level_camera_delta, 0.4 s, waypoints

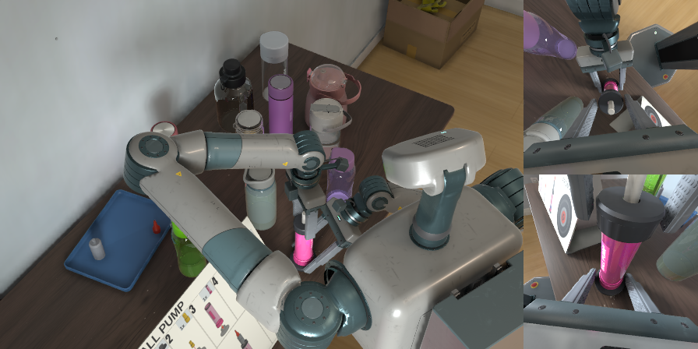R 69 1478 976, -68 69 -24, -33 0 94, 70. L 67 1331 976, 0 100 0, 35 0 -94, 65. Base. Camera 2245, -2 76 65, 100 3 0

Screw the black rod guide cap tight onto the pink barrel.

R501502500500500499490 L500500500500381500500
